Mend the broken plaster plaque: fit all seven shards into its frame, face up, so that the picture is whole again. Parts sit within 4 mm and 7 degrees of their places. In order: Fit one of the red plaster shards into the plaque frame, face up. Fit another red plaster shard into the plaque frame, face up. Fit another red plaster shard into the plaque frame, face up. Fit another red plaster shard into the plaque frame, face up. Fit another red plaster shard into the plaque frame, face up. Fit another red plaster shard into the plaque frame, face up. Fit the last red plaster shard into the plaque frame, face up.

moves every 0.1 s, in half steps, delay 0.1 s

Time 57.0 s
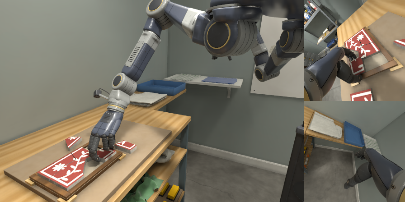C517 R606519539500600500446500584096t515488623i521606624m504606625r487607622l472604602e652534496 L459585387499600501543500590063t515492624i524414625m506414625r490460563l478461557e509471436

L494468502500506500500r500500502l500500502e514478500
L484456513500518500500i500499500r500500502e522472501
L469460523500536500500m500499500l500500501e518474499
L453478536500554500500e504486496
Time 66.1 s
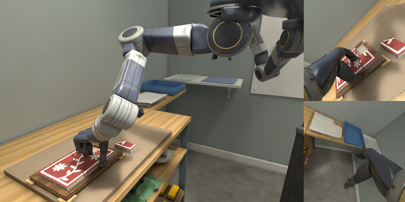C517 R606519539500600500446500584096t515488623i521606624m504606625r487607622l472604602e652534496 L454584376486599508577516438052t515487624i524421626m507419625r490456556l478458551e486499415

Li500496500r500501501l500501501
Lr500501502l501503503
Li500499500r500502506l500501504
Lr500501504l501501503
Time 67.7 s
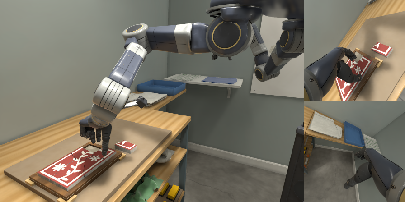C517 R606519539500600500446500584096t515488623i521606624m504606625r487607622l472604602e652534496 L459576384490599506544510411058t515490624i524416626m507416625r490460566l479461560e490498422

L534500549490582496500e531530535
L534500549490582496500e535526537
L536502549492580496500e535516535
L536508549494578494500e529486531
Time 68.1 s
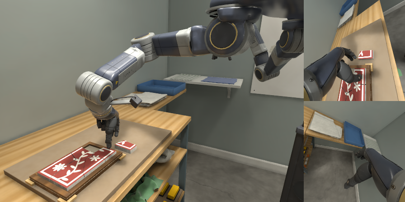C517 R606519539500600500446500584096t515488623i521606624m504606625r487607622l472604602e652534496 L467576395495600502483501401058t515490624i524416626m507416625r490460566l479461560e498503430

L529514543496572494500e523476525
L523520535496562494500e525502521
L517522523498542496500e523516517
L512520514500524498500
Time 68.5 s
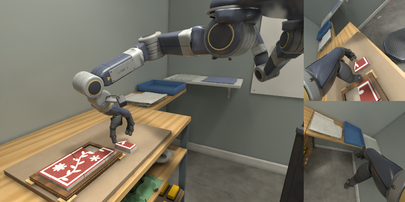C517 R606519539500600500446500584096t515488623i521606624m504606625r487607622l472604602e652534496 L473580404499600500437500422058t515490624i524416626m507416625r490460566l479461560e503503435

hold
L502502500500502500500
hold
hold
L500510498
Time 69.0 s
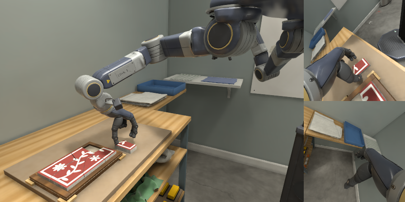C517 R606519539500600500446500584096t515488623i521606624m504606625r487607622l472604602e652534496 L474582405500600500432500427058t515490624i524416626m507416625r490460566l479461560e503504435

L500522498
L500526498
L500524498
L502516498
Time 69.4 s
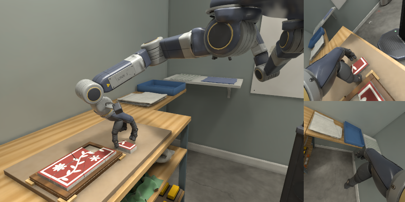C517 R606519539500600500446500584096t515488623i521606624m504606625r487607622l472604602e652534496 L474587405500600500432500427058t515490624i524416626m507416625r490460566l479461560e503507434

L502508498
hold
hold
hold
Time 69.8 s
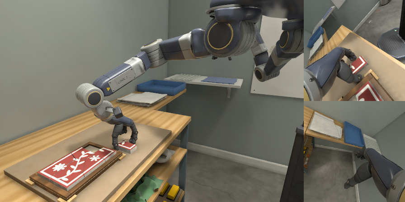C517 R606519539500600500446500584096t515488623i521606624m504606625r487607622l472604602e652534496 L474589405500600500432500427058t515490624i524416626m507416625r490460566l479461560e503508434

Lt500491500i500508500m500509500
Lt500488500i500512500m500512500
Lt500488500i500512500m500512500
Lt500491500i500502500m500506500
Lt500501500i500502500m500501500
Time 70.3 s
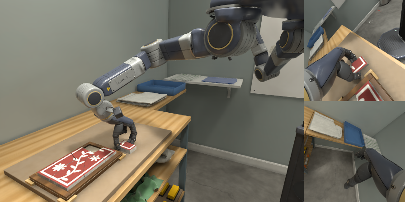C517 R606519539500600500446500584096t515488623i521606624m504606625r487607622l472604602e652534496 L474588405500600500432500427040t515481625i524425626m507427626r490460566l479461560e503508434

Lt501494499i499505499m499503499r500500499l500500499
Lt501487497i499509498m499506497r500500497l500500497
Lt501482496i499509498m499508497l501500497
Lr500500497
Lt501482496i499510498m500509498r500500497l501499498
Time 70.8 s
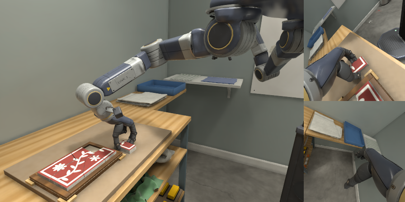C517 R606519539500600500446500584096t515488623i521606624m504606625r487607622l472604602e652534496 L474589405500600500432500427038t515481624i524427625m506428625r490460563l479461557e503508434

Ll500500498
Lr500500497l500500498
Lr500500497l500500498
L502494498
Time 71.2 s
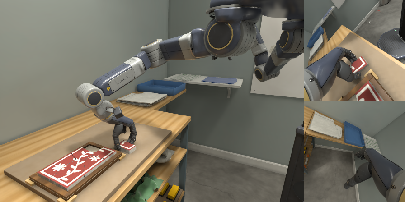C517 R606519539500600500446500584096t515488623i521606624m504606625r487607622l472604602e652534496 L474589405500600500432500427038t515480624i524427625m506428625r490460559l479460554e503508434

L502482498t502482496r500499498l500499498
L498468498500492500500
L494456496500480500500e496468502
L490454494498462502500r499499498l500499499e492454500
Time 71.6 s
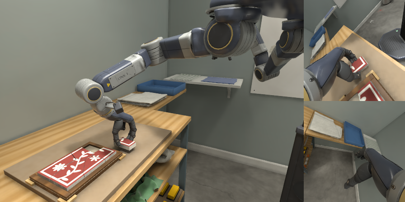C517 R606519539500600500446500584096t515488623i521606624m504606625r487607622l472604602e652534496 L473584405500600500435500424038t515480624i524427625m506428625r490459558l479459552e503506435

L486458492498442502500
L482470493498428502500
L478486493498422504500r500498499l500499499e498466500
L478498491498420504500e502468502
